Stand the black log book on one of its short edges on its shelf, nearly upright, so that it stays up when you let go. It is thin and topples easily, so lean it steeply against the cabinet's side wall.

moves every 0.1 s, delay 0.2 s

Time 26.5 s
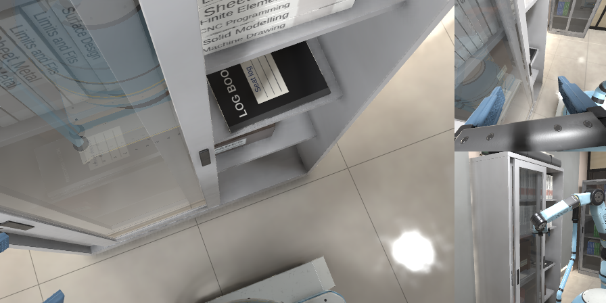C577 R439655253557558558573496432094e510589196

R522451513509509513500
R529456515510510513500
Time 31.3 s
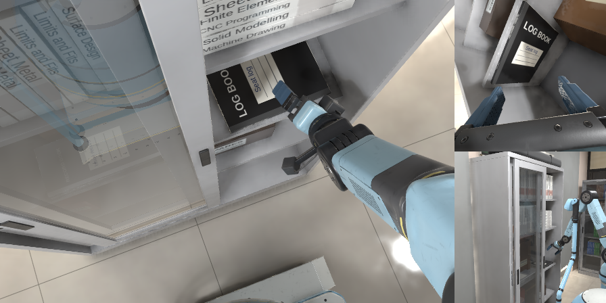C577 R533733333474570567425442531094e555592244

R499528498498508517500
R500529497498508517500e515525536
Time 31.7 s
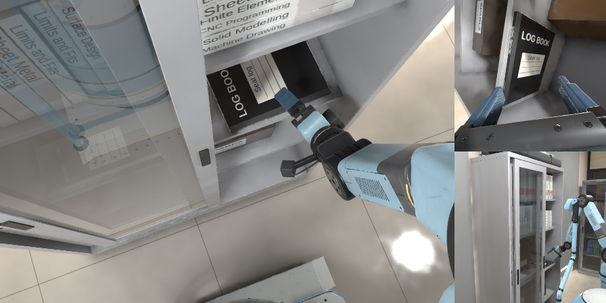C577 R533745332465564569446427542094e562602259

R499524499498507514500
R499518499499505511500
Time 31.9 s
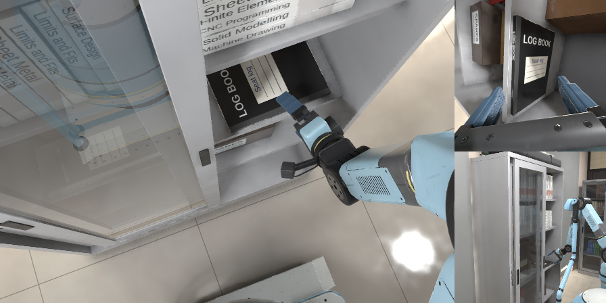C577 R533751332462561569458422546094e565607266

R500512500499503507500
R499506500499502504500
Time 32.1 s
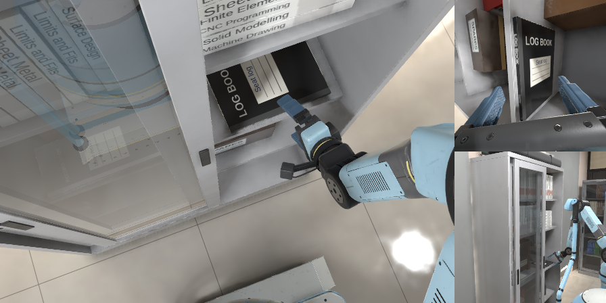C577 R533756332459558570467419549094e568612271

hold
hold
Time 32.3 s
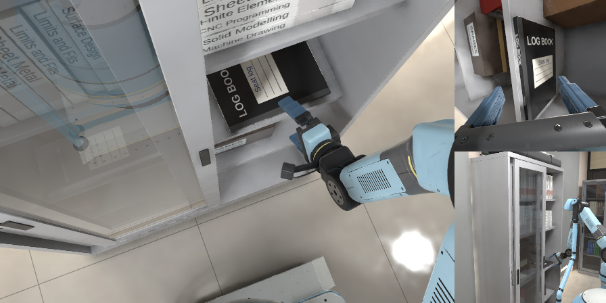C577 R533758332459558571471418550094e570614273

hold
hold
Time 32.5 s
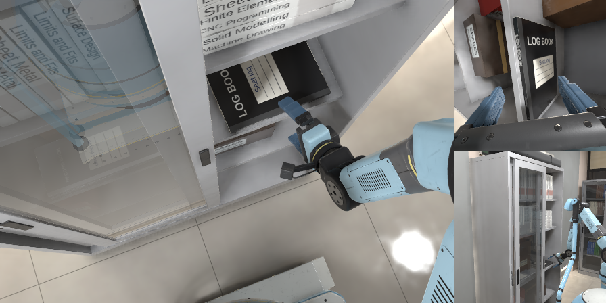C577 R533758332459558571471418550094e570615273

hold
R500498500
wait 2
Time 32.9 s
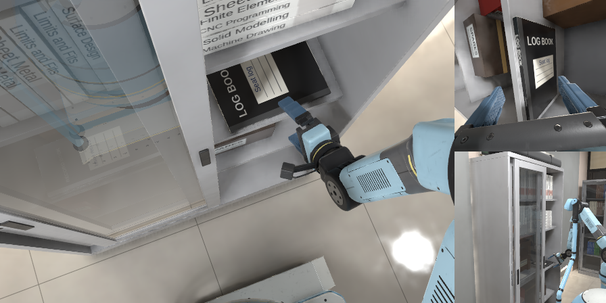C577 R533758332459558571471418550094e570614273

R499500500
R498505504
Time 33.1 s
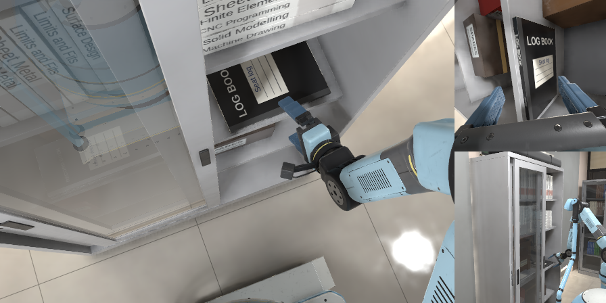C577 R533757332459558571471418550094e570614273

R496511509
R493519516
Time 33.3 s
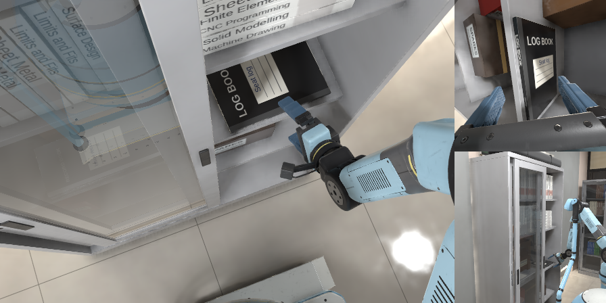C577 R533758333459558571471418550094e570615274

R491525521e493527523
R491526522500499500500e492528523
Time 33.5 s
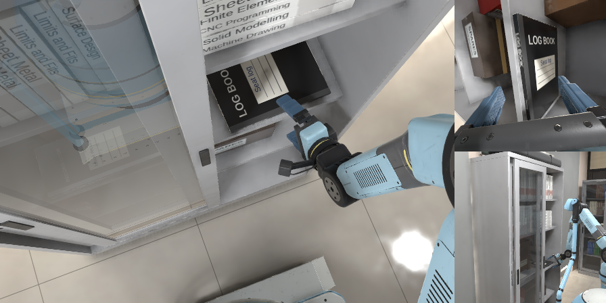C577 R531762336459558570471418550094e569619278

R492523518
R496519512
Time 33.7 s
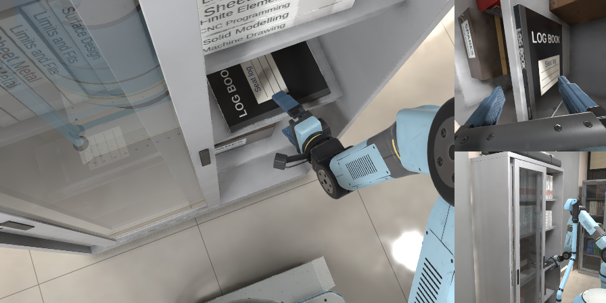C577 R529768341458558570471418550094e568625283

R497516506
R499513502
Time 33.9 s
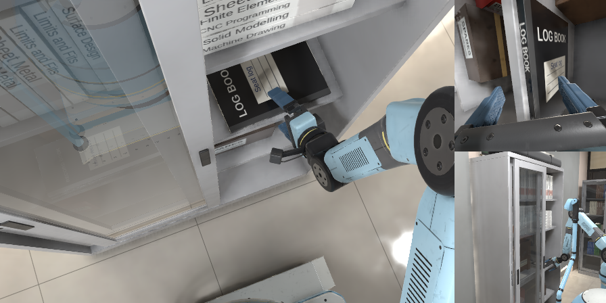C577 R528773344458558570471418550094e567630286

R499510500
R500506499
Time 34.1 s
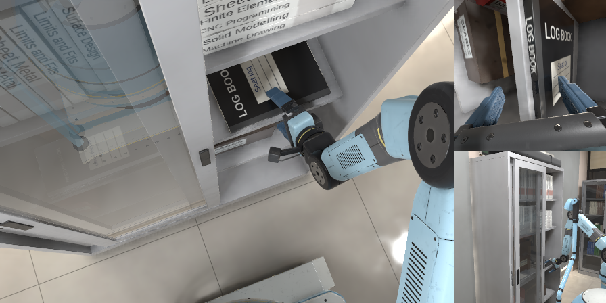C577 R528776344458558570471418549094e567633288

hold
hold
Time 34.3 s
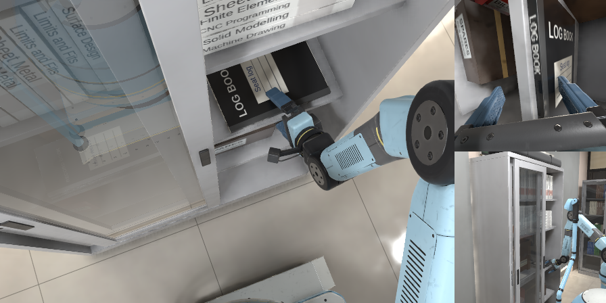C577 R528776345457556571471417548094e568634289

R503505492
R505505485
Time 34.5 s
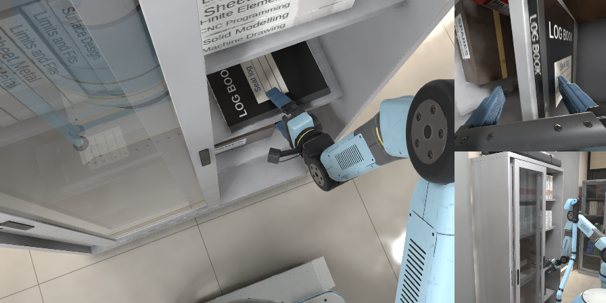C577 R528776345457555572472417547094e568634289

R508505479e499499499
R509505476e499499499
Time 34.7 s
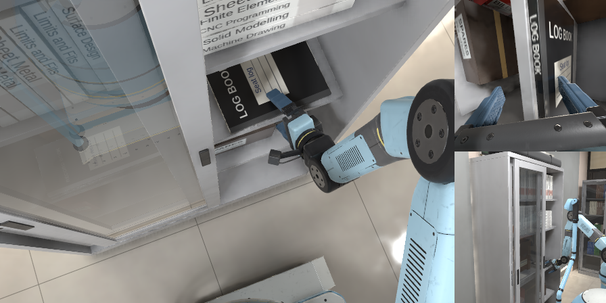C577 R529776342457555572472416547094e569634289

R508505479
R506505484
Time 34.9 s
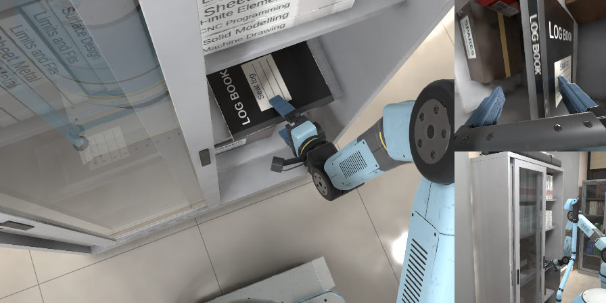C577 R530776338457555572472416547094e569634289

R504505491497500498500
R502505495
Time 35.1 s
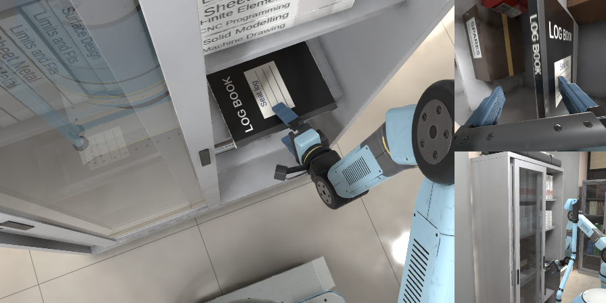C577 R532776335457555572472416547094e569633289

hold
hold
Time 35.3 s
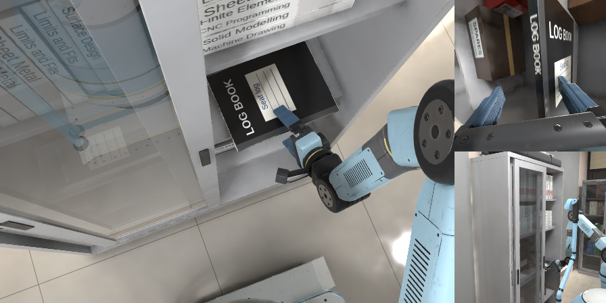C577 R532776334457555572472416547094e570633289

R501498498
R502491498498500499489
R505488501503501501500
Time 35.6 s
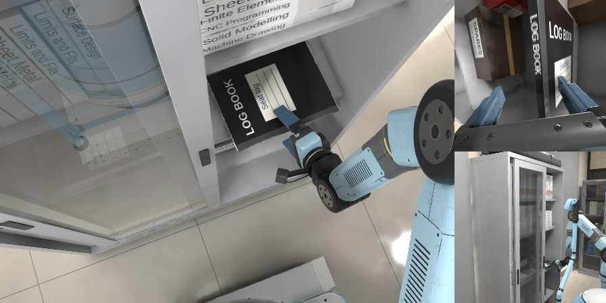C577 R532776334457556571472417548094e570633288

R509491504509503504477e508508505
R512493506513503507500e512520512
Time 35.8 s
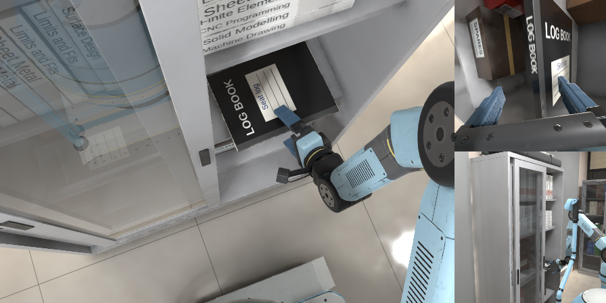C577 R533774334457554573472416546084e571631287

R513494507515503508482e517526515
R514493507516504508500
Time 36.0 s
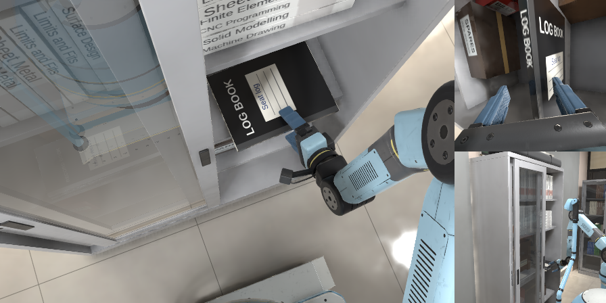C577 R535773335457545578477411539071e573635290

R514493507516504508482
R514493506516504508500
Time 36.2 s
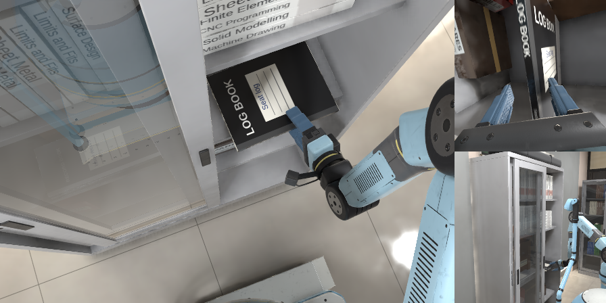C577 R538771337457534584484406529057e577641293

R514493506516504508487
R513494505514504507500e515530511
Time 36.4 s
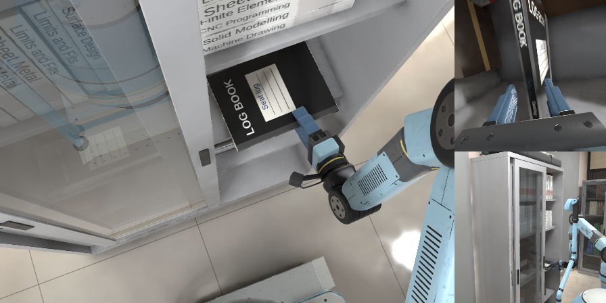C577 R541770338458522588490402519044e582648295

R511495503512503506496e511525508
R506495502509502504500
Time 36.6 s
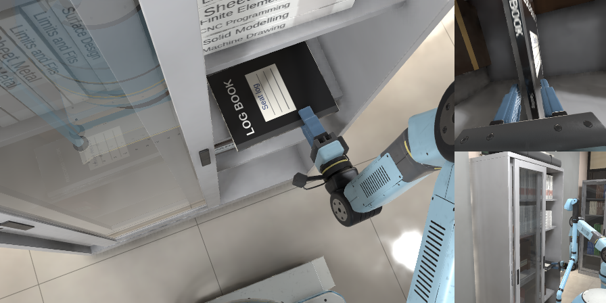C577 R544769339460510591495401509036e585654297

R505496502506501503500
hold
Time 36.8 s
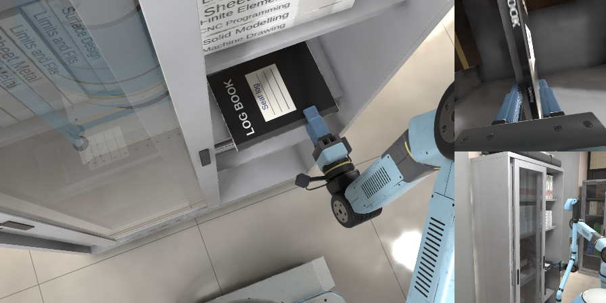C577 R546768340461503592498400502032e587658299

hold
hold
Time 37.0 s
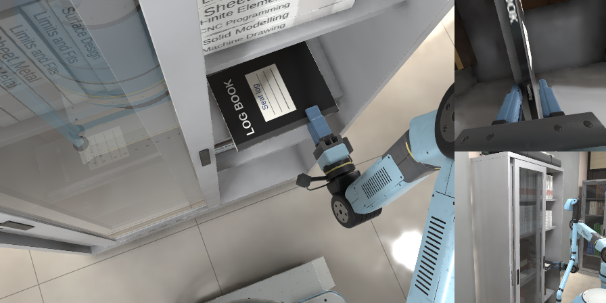C577 R547768340461500592500400500032e588659299

hold
R500499500500500500468
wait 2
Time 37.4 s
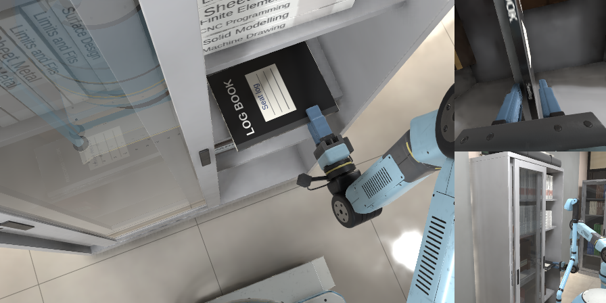C577 R547768340461500592500400500032e588659299

hold
hold
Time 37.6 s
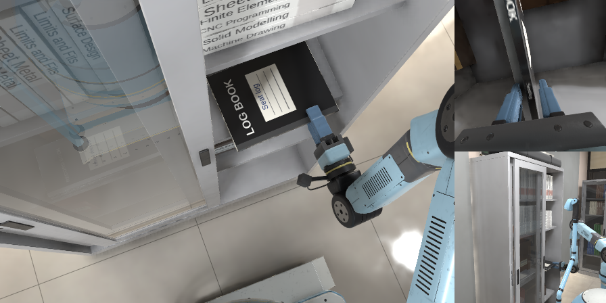C577 R547768340461500592500400500026e588659299

hold
hold
